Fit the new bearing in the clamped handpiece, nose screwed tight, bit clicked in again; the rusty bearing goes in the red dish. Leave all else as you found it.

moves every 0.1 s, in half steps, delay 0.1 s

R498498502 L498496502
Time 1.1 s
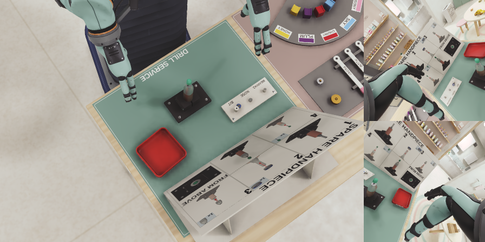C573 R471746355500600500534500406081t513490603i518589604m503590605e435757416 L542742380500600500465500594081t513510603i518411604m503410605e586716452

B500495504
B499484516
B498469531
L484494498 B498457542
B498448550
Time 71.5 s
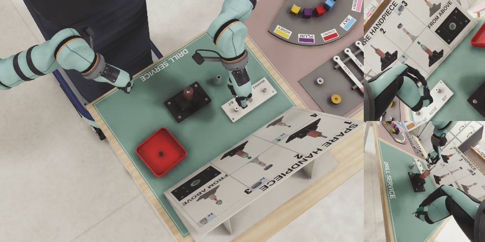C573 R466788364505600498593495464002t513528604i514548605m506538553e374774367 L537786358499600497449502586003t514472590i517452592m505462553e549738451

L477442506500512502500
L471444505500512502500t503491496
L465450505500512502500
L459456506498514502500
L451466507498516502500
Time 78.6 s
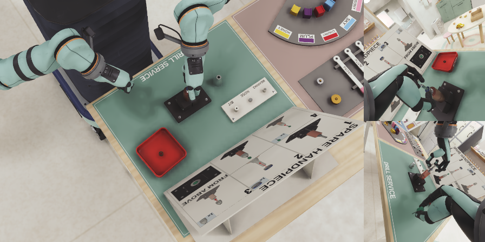C573 R466788364505600498593495464002t513528604i514548605m506538553e374774367 L507780361491599494478504598017t514482591i514440591m505464562e548740449

L507442509507500491500t499505500i499495500
L511442513509500487500i499495500
L511454511507500489500
L507470507505500492500
L504484504
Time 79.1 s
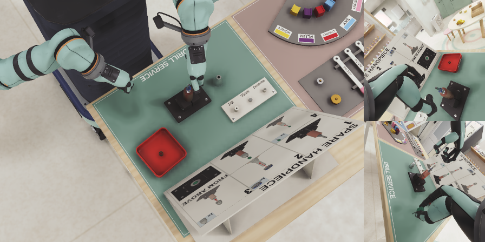C573 R466788364505600498593495464002t513528604i514548605m506538553e374774367 L510767363499600499478501598025t513486591i513435591m505464562e550730446

L500492504502500498500
L498496502
hold
hold
hold
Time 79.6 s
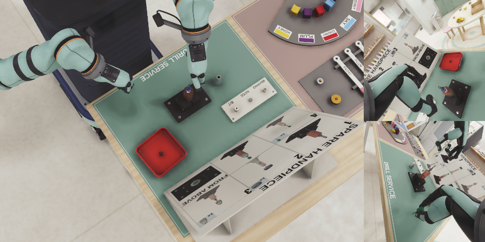C573 R466788364505600498593495464002t513528604i514548605m506538553e374774367 L510766364500600501478500598025t513487591i513434591m505464562e550729446

Lt500501501i500499502m500500501
Lt500504506i500494508m499499510
Lt501512512i502485513m499488529
Lt502519512i504481510m499463540
Lt500519507i506485505m501451532
Lt499511501i504495501m501458514
Lt498506499i503497500m501477502
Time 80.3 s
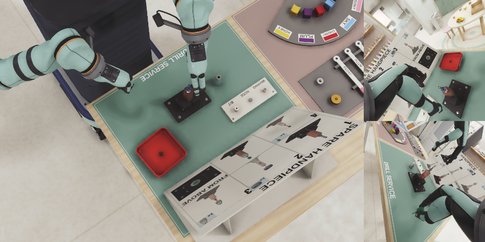C573 R466788364505600498593495464002t513528604i514548605m506538553e374774367 L510766364500600501478500598076t514507604i518412604m505425606e550729446

hold
hold
hold
L505506507500496500500t500490501i500508501m500505500
L513516511500492500500t500484501i500512501m500511500
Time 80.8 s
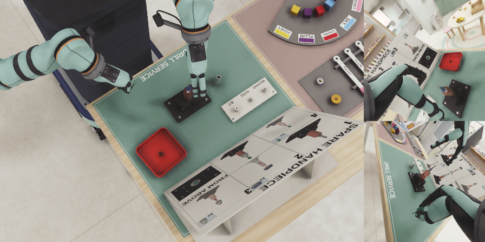C573 R466788364505600498593495464002t513528604i514548605m506538553e374774367 L510766364500600501478500598081t513511603i520411604m505411606e550729446

L526534521498486500500t500485501i500512501m500511500
L537550528498478500500t500488500i501511500m500511500
L545562533500472500500t500489500i501511500m500512500
L549568537500470500500t500494500i500510500m500512500
L545564535500472500500t500495500i500504500m500505500
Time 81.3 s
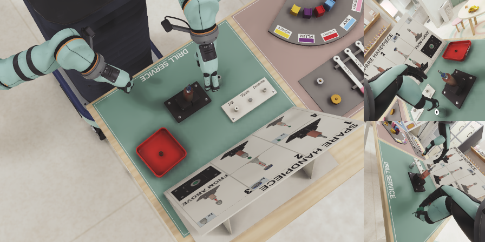C573 R466788364505600498593495464002t513528604i514548605m506538553e374774367 L520779370500600500460500592048t513490605i520430606m505429606e552737456

L539556530500474500500t500501500m500502500
L528540523500482500500t500495499i500502499m500502499e500514520
L517522514500490500500t500499500i500502500m500503500
L505508507t500497500i500503500m500503500
L500500502500498498500t500491499i500506500m500505499
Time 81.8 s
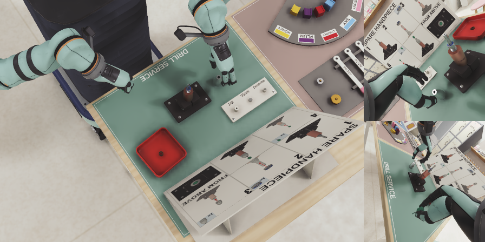C573 R466788364505600498593495464002t513528604i514548605m506538553e374774367 L528791376499600500444500583039t513486604i520435605m505434605e552741461

Lt499500500i500501500m500501500
Lt500502500i500499500m500499500
L498498502
L498510502
L498524500
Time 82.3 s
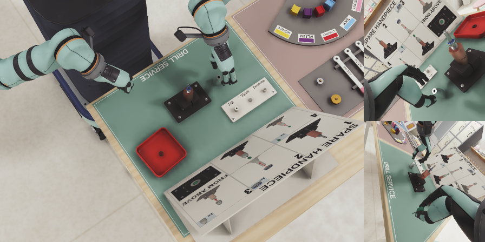C573 R466788364505600498593495464002t513528604i514548605m506538553e374774367 L528792376500600500444500583037t513485604i520436605m505435605e551742461

L498538500498500500500
L498546502
L498538502
L498524502
L498510502
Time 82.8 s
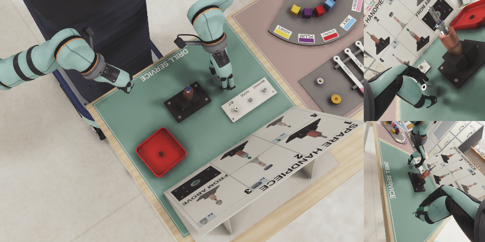C573 R466788364505600498593495464002t513528604i514548605m506538553e374774367 L528803376500600499444501583037t513486604i520436605m505435605e549748462

L500502502500500500500
Rt502509497i501493497
Lt500497500i500503500m500503500
Lt500495500i500505500m500505500
Li500505500
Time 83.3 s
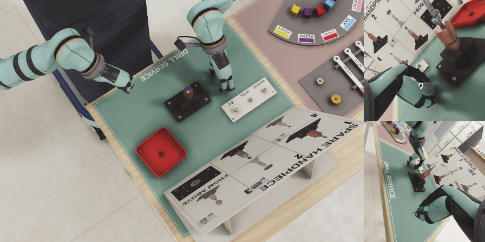C573 R466788364505600498593495464002t514529604i514549605m506538553e374774367 L528804376500600499444500583035t513485604i520437605m505437605e549748462

Lt500496500i500505500m500505500
Lt500496500i500505500m500505500
Li500505500m500505500
Lt500496500i500505500m500505500
Lt500496500i500506500m500505500
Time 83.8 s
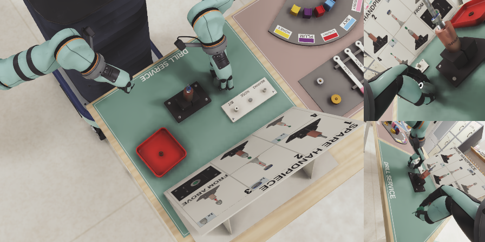C573 R466788364505600498593495464002t514529604i514549605m506538553e374774367 L528804376500600499444500583022t513479604i520445606m505444605e549748462

Lt500501500i500501500m500505500
Lt500499500i500502500m500501500
Lt501491498i499505498m500502498
Lt501483495i499508497m500505497
L498496502t501485496i499507498
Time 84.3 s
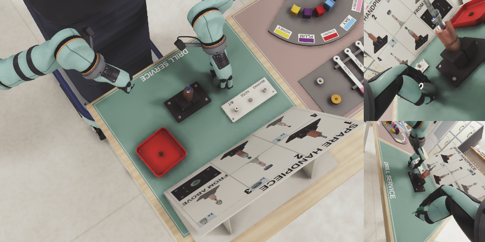C573 R466788364505600498593495464002t514529604i514549605m506538553e374774367 L528804376500600499444500583019t513479605i520447606m505447605e549748462

L498490502t501485496i499508498m500506498
Rt500508498i501491498 L500484502i498508498
L500474502
L498466502t502486496
L498476500
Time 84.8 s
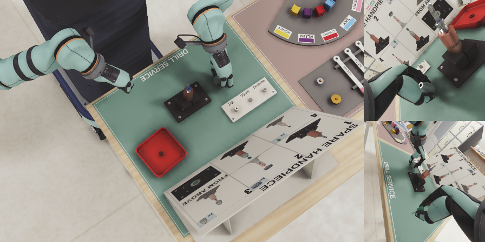C573 R466788364505600498593495464002t513529604i514549606m506538553e374774367 L528800376500600499444501583017t512477604i520447606m505447605e550746462

hold
hold
hold
L498484502500498500500
L496468500500496500500
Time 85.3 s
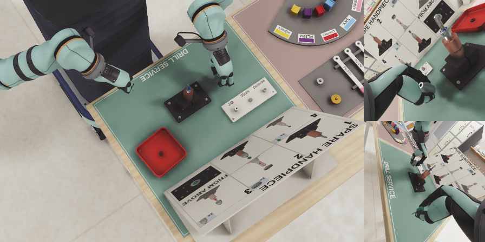C573 R466788364505600498593495464002t513529604i514548606m506538553e374774367 L528797376500600499443500582017t513477604i520447606m505447605e550745462

L494448497500492500500e508474485
L492426497500488500500
L490410495500486500500t502485496i498509497
L489402493500486500500t502483495i498510497m500507497
L479406488500482500500t502481494i498511496m500508497
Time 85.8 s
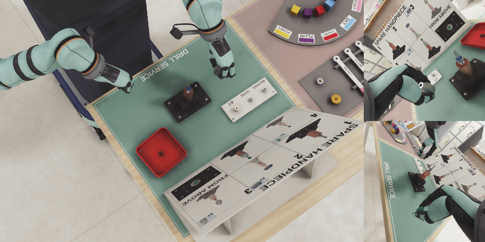C573 R466788364505600498593495464002t513529604i514548606m506538553e374774367 L526777375500600499435501576017t513477604i520447606m505447605e552736456

L470416483500478500500
L460440476500472502500
L453468469500468502500
L447488467502466500500
L445498467500466500500
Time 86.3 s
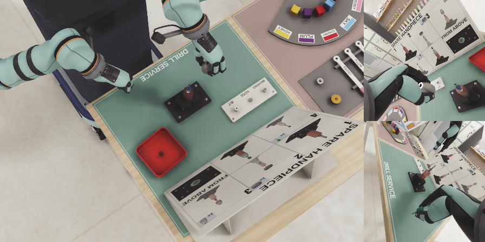C573 R466788364505600498593495464002t513529604i514548606m506538553e374774367 L515765367499600499417500556017t513477604i520447605m505448605e546726437

L453504471498472500500
L464510478500478500500
L481522490500488500500
L492530497
L498528502
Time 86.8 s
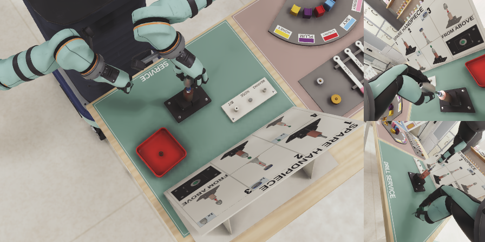C573 R465788364505600498593495464002t513529604i514548606m506538553e374774367 L507770361499600499409500541017t513477604i520447605m505448605e537725426

L500520504
L500510504
hold
hold
hold
hold
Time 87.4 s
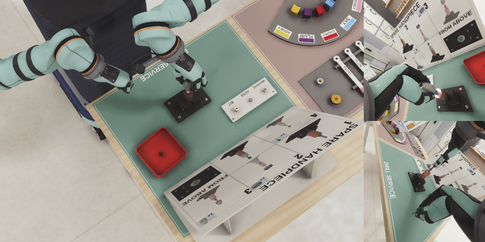C573 R465788364505600498593495464002t513529604i514548606m506538553e374774367 L507773362499600498409500541017t513477604i520447605m505448605e537728426

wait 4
L502500502
L502504502502498500500
L502506502
L502508502502500498500
L500508504
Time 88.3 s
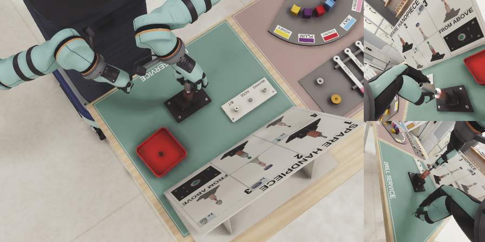C573 R465788364505600498593495464002t513529604i514548606m506538553e374774367 L508775362500600500408500540017t513477604i520447605m505448605e537729426

L500504504
L500504504
L500504502
L500504502
L500506502
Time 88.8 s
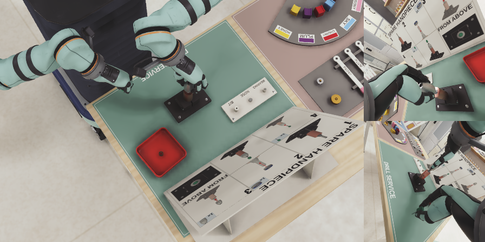C573 R465788364505600498593495464002t513529604i514548606m506538553e374774367 L508777362500600500409500540017t513477604i520447605m505448605e536730427

L500508502
L500508504
L500506504
L500506502
L500506502
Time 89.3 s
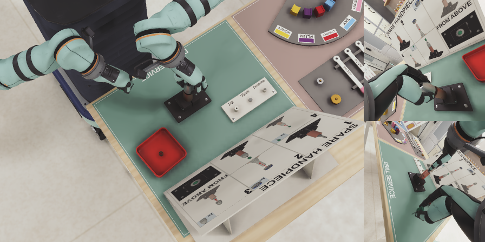C573 R465788364505600498593495464002t513529604i514548606m506538553e374774367 L508780362500600500409500540017t513477604i520447605m505448605e536732427

hold
hold
L498498502500512500500
L496496502500528500500t503481494i499509497
L498496502500546502500
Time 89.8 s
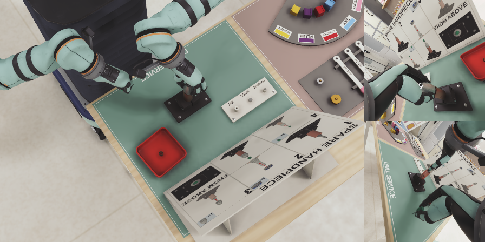C573 R466788364505600498593495464002t513529604i514548606m506538553e374774367 L507780362500600500413500549017t513477604i520447605m505447605e537733429

L498498502500562502500
L498498502498580500500
L498498502498596500500
Rt499508497i501491496 L498498502500602502500
L498498504500604502500
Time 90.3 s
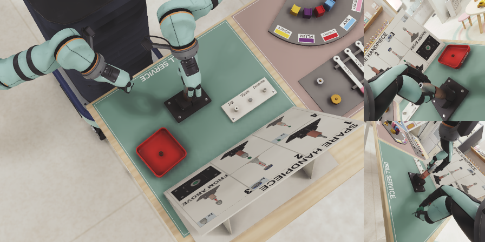C573 R466788364505600498593495464002t513529604i514548606m506538553e374774367 L507781361500600501474499596017t513477604i521447605m505447605e547734443

L496498504500606502500
L496498504500606502500t502483495
L498498502498604502500
L498498502498602502500
L498498502500604500500
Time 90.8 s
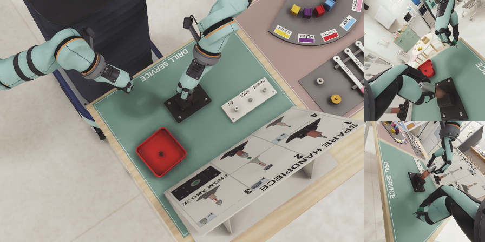C573 R466788364505600498593495464002t511528604i514548605m506538553e374774367 L507781361500600500567500575017t513476604i521447605m505447605e550730445

Rt502509498i501493498 L498498502500606500500
L498498502500606500500
L498498504500604500500
L498498504500604500500
L500498504500602498500
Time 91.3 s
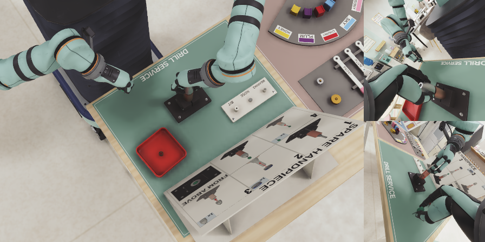C573 R466788364505600498593495464002t512529604i513549605m506538553e374774367 L507781361499600499600501494017t513477604i521447605m505447605e540732431

L500496504500592496500
L500496502500576496500t501487496i498507498m499506498
L500498502500544498500t500495499i499502499m500502499
Lt499501500i500499500m500499500
Lt499501500m501498500
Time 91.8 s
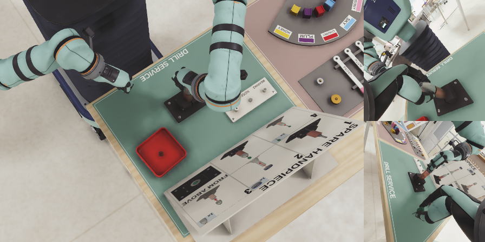C573 R465788364505600498593495464002t512529604i513549605m506538553e374774367 L507781361498600500576501435019t515478605i521446606m505447605e524728415

Lt499502500i500499500m500498500
Lt499502500i500498500m500497500
Lt499505500i500494500m500494500
Lt499503500
Lt499501500i499497500
hold
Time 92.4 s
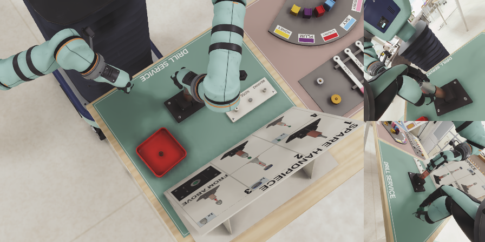C573 R465788364505600498593495464002t512529604i513549605m506538553e374774367 L507781361499600500576501435030t513482605i521440606m505440605e524728415

L500496504500496500500
L500496504500474500500
L500498504500446498500
L502498504500420500500
L502498504500400500500
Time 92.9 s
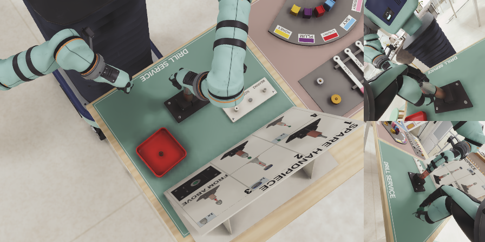C573 R465788364505600498593495464002t512529604i513549605m506538553e374774367 L507781361500600500591500460029t513482605i520440606m505440605e532730423

L502498504498392502500e574516584
L500496504498392502500
L500496502500390502500
L500498502498390502500
L498498502498390502500
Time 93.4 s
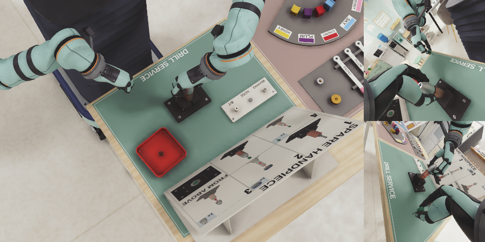C573 R466788364505600498593495464002t512529604i513549605m506538553e374774367 L508781361501600501582499557029t513482605i520440606m505440605e549730443

L496496504500392502500
L496496504500392500500
L496496502498392500500e491516489
L498496500496390500500
L498496498498390500500
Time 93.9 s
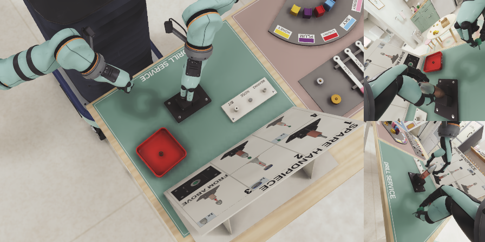C573 R466788364505600498593495464002t512529604i513549605m506538553e374775367 L507781362499600501493499600029t513482605i520440606m505440605e549730444

L498496500498390498500
L500496500500392496500
L498494500500406496500
L498494502500426496500
L500496502500456496500
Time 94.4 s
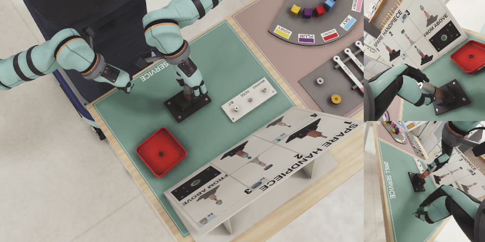C573 R465788364505600498593495464002t512529604i513549605m506538553e374775367 L507781361498600500414499552029t513482605i520440606m505440605e537731428

hold
L500496502
Lt500496500i500504500m500503500
Lt500494500i500506500m500505500
Lt500494500i500506500m500505500
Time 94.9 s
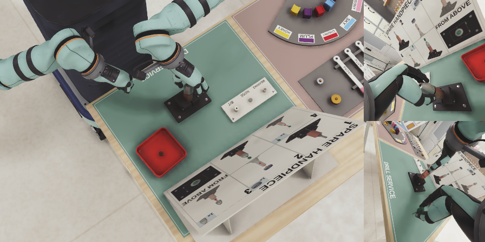C573 R466788364505600498593495464002t512529604i513549605m506538553e374775367 L507781361500600500409500541026t513480605i520442606m505441605e536730426

Lt500497500i500506500m500505500
Rt502508497i501491497 Lt500500499i500503500m500505500
Lt500495499i500504499m500502499
Lt501488497i499506498m500504498
Lt502481495i499509497m499506497
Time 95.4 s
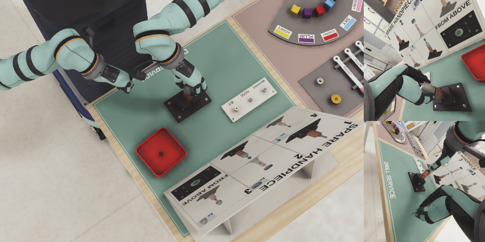C573 R466788364505600498593495464002t513529604i513548605m506538553e374775367 L507781361500600500409500541020t513478605i520447606m506446605e536730426

L498496504500504500500t502480494m499508497
L500496502500526500500i498509497
L500498502500552502500i498510497m500509497
L502498504500580502500e543510556
L500498502498600500500
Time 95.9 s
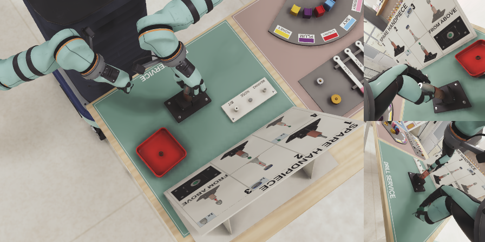C573 R465788364505600498593495464002t513529604i513548605m506538553e374774367 L507781361499600501424499565017t513476604i520447606m505446605e542732433

L500498502498608500500
L500498502500610502500
L500498502500610502500
L500498504500610502500
L500498502498610502500
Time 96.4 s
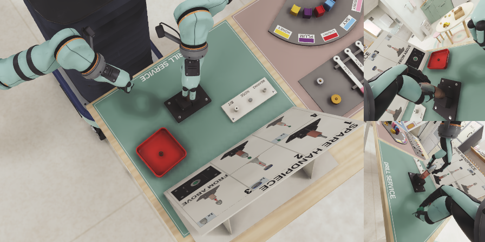C573 R466788364505600498593495464002t513529604i513548605m506538553e374774367 L507781362500600501516499599017t513476604i521447606m505446605e551728447

L500498500498608502500
L500498500500608502500
L500498500500610502500
L498498500500610502500
L498498502500608502500
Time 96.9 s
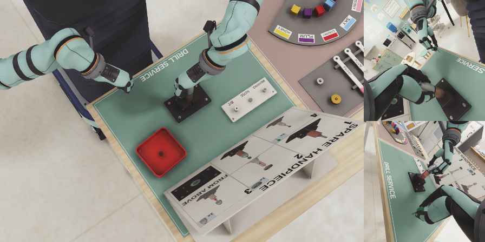C573 R465788364505600498593495464002t513529604i513548605m506538553e374774367 L507781362500600500593500536017t514476605i521447606m505446605e544731436

L498498502500610500500t499482494
L498496502500608498500
L498496502500594498500
L498496502502576498500
L498496502502544498500
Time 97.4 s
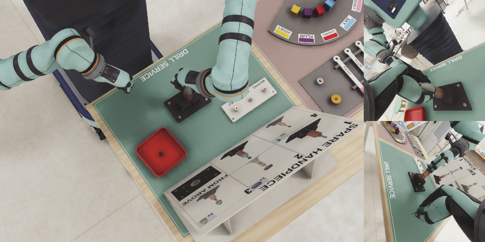C573 R465788364505600498593495464002t513529604i513548605m506538553e374774367 L507781362499600499584501445017t514476605i521447606m505446605e526728417

hold
hold
Lt499487496i498508497m500506497
Lt499495499i499503499m500502499
Lt500501500i500499500m500499500
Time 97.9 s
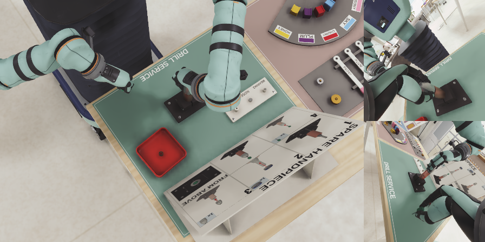C573 R466788364505600498593495464002t513529604i513548605m506538553e374774367 L507781361499600500576501435018t514477605i521446606m505446605e524727415

Lt500501500i500499500m500499500
Lt500502500i500498500m500498500
Lt500502500i500498500m500498500
Lt500505500i500494500m500495500
Lt499504500
Lt499502500i499497500
hold
